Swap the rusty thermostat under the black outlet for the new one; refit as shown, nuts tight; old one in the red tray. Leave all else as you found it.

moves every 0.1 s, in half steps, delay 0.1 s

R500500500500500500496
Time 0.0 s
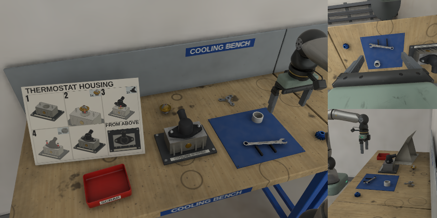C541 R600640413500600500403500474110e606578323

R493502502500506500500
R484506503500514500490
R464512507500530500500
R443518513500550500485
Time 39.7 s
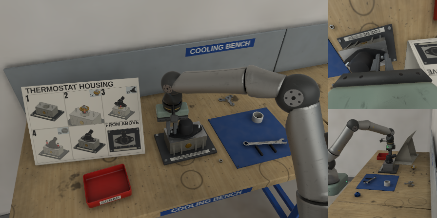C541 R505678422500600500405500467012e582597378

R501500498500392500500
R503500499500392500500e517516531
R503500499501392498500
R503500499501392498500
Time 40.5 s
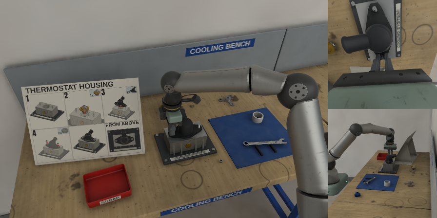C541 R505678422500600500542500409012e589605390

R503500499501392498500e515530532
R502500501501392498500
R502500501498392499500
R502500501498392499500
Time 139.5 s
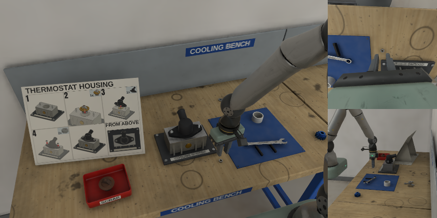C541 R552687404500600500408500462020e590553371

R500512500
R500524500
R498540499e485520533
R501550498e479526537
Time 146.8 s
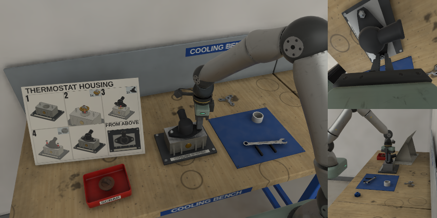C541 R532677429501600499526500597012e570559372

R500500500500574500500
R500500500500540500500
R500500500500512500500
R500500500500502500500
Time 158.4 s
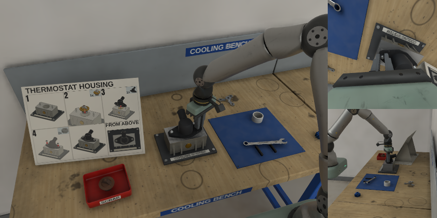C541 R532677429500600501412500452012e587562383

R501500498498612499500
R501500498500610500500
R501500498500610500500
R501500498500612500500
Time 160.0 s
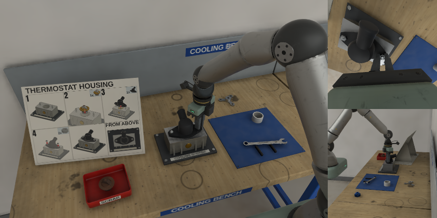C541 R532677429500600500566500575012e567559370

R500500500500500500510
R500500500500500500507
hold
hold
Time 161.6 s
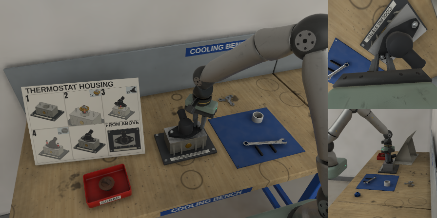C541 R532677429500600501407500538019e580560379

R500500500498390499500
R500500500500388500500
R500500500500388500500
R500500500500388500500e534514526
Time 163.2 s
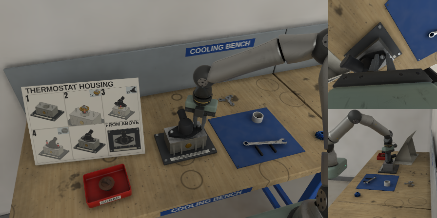C541 R532677429500600499598500478018e607577400

hold
hold
R500500500500516500500e502500501
R500500500500542500500
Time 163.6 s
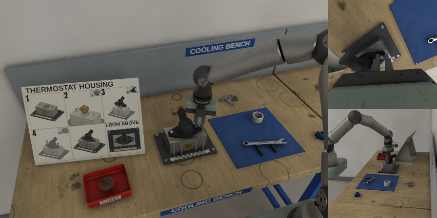C541 R532677429500600500597500476012e607577400

R500500500500572500500
R500500500500596500500
R500500500500608500500
R500500500500610500500
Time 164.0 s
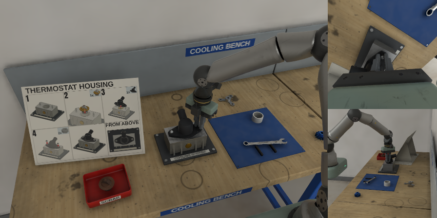C541 R532677429499600500560500420012e602571395

R500500500500610500500e472476476
R500500500500612500500
R500500500500612500500
R500500500500612500500
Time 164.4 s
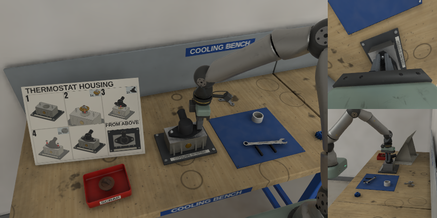C541 R532677429499600500490500401012e597567391

R500500500500612500500
R500500500500612500500e471488478
R500500500500610500500
R500500500500610500500
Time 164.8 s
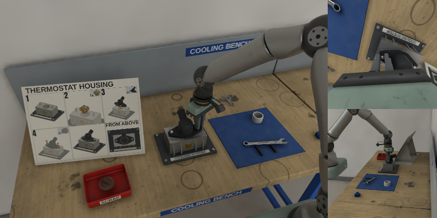C541 R532677429500600501413500451012e588562384

R500500500500612500500
R500500500500612500500
R500500500500612500500
R500500500500612500500
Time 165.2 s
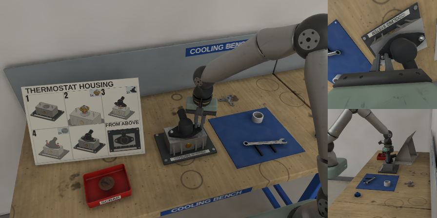C541 R532677429500600501403500524012e582561380

R500500500500610500500e477496486
R500500500500610500500
R500500500500612500500
R500500500500612500500
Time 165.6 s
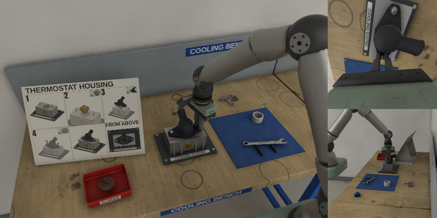C541 R532677429501600500465500594012e575560375

R500500500500612500500
R500500500500610500500
R500500500500600500500
R500500500500582500500
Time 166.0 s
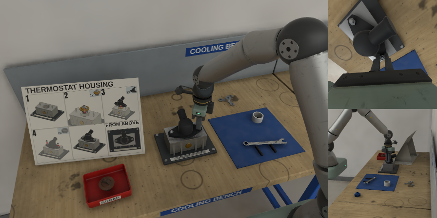C541 R532677429500600499545500589012e568559371

R500500500500556500500
R500500500500524500500
hold
R500500500500500500500
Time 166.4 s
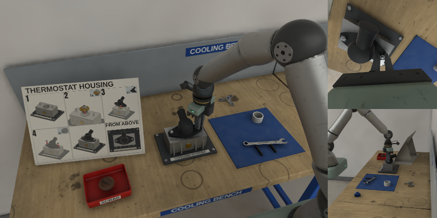C541 R532677429500600499566500575012e567560370

hold
R500500500500500500510
R500500500500500500507
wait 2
R500500500500484500500e511500506
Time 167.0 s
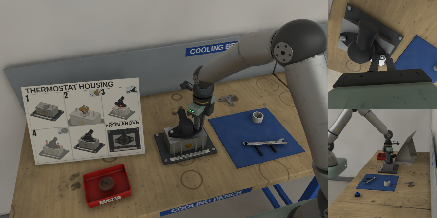C541 R532677429500600499566500575019e567560370

R500500500500456500500
R502500501500428500500
R500500500500406500500
R500500500500394500500
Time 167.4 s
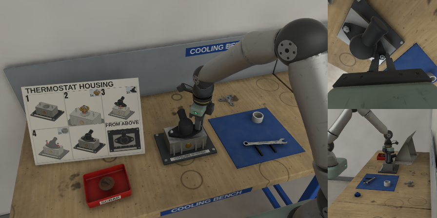C541 R532677429500600499531501595019e571560373

R500500500500390500500
R500500500500388500500
R500500500500388500500e533502521
R500500500500388500500
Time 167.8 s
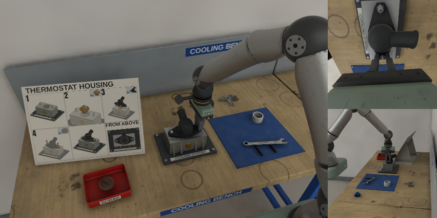C541 R532677429501600500449500586019e577560377

R502500501500388500500
R500502500500388500500
R500502500500388500500
R500500500500388500500
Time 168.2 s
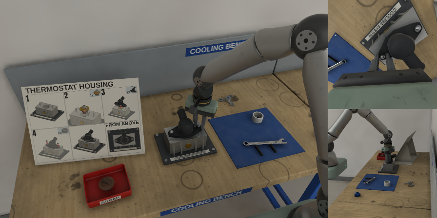C541 R532678429500600501401500517019e583561381

R500500500500390500500e534510524
R500500500500390500500
R500500500500388500500
R499500497500388500500
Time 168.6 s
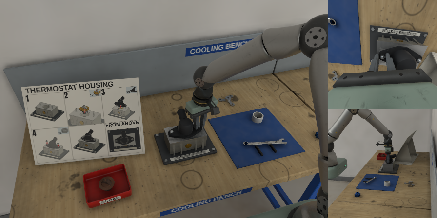C541 R532677429500600501423500437019e590563386

R500502500501388498500
R500500500501388498500e535522528
R500500500500390500500
R502500501500390500500
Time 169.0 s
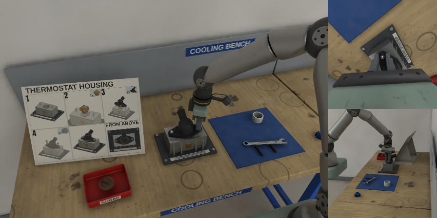C541 R532677429500600501497501400019e597568392

R500500500500388500500
R500500500500388500500
R500502500500388500500e532532530
R500500500500398500500
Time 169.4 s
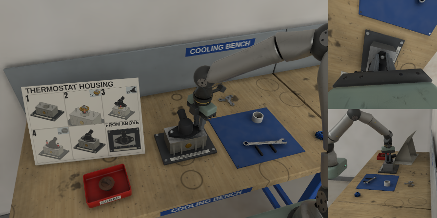C541 R532677429499600500574500433019e604574397

R500500500500418500500
R500500500500446500481
R500502500500476500500
hold
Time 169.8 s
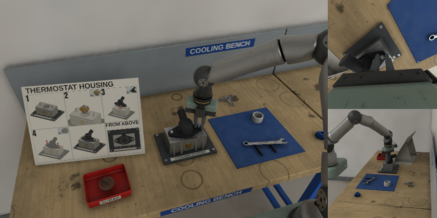C541 R532677429500600499598500480012e607577400

hold
R500500500500516500500
R500500500500542500500
R500500500500572500500e484482486
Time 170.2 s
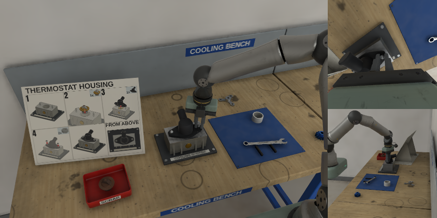C541 R532677429500600500597500476012e607577400

R500500500500594500500
R500500500500606500500
R500500500500610500500
R500500500500612500500e470476475
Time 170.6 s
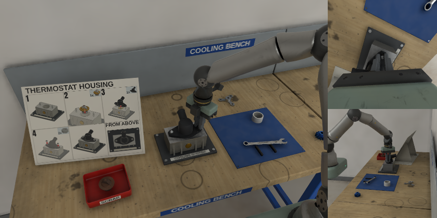C541 R532677429499600500553500415012e600570394

R500500500500610500500
R500500500500610500500
R500500500498612499500
R500500500498610499500
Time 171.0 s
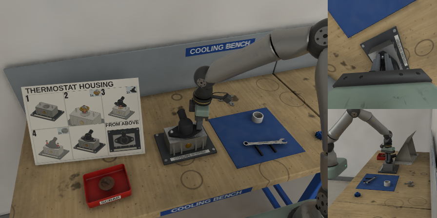C541 R532677429499600501471500404012e593565388

R500500500500610500500
R500500500500610500500e471488478
R500500500500610500500
R500500500500610500500
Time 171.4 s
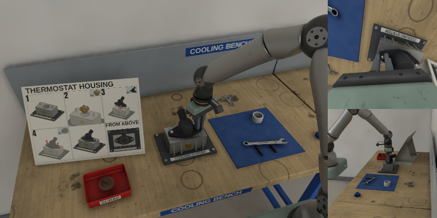C541 R532678429500600500409500459012e586562383

R500500500500610500500
R500500500500610500500
R500500500500610500500e476494484
R500500500500610500500
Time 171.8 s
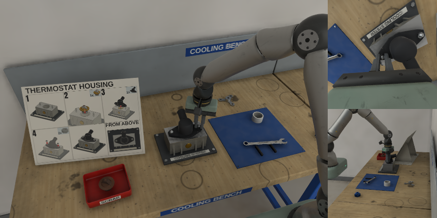C541 R532678429500600501405500531012e581561379

R500500500500612500500
R500500500500602500500
R500500500500582500500
R500500500500554500500
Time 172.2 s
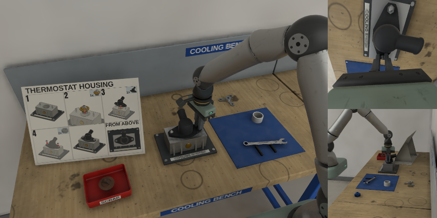C541 R532678429501600500465500594012e574560375

R500500500500524500500
hold
R500500500500502500500
hold
R500500500500502500510
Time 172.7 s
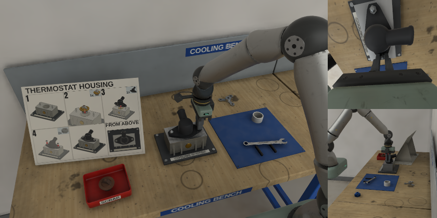C541 R532678429501600500481500598012e573560374

R500500500500502500508
hold
hold
hold
hold
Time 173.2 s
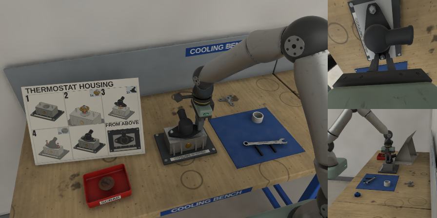C541 R532678429501600500482500598020e573560374

R500488500
R503476499500498500500
R509472499500488500500
R520478498500472500500
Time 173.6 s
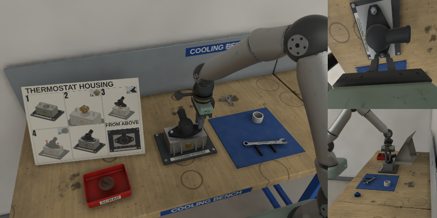C541 R533674429501600500480500598020e574558373

R535488495500448500500
R553496492500426500500
R566500490500408500500
R573498490500396500500e562484497
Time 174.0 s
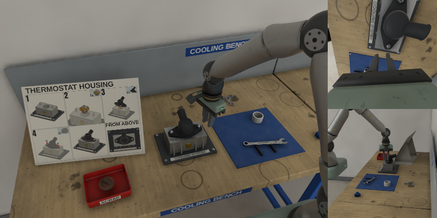C541 R544672427500600500432500573020e584554371

R575498489500392500500e563486495
R577500490501392498500e558488490
R577504490501392498500
R578508492498392499500
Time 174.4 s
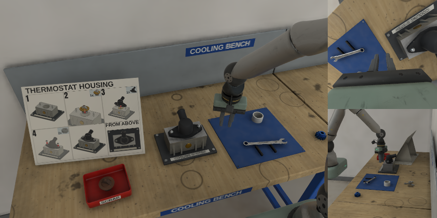C541 R558672425500600501400500509020e594552370

R582518495498392499500
R583528496501392498503
R585536497501392498500
R585538498500392500500
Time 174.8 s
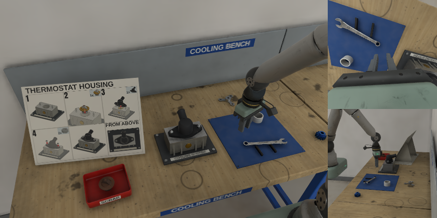C541 R577676424500600501426501433023e606551369

R580536499500400500500e570518517
R570532498500412500500
R551522498500436500500
R532512500501460498500
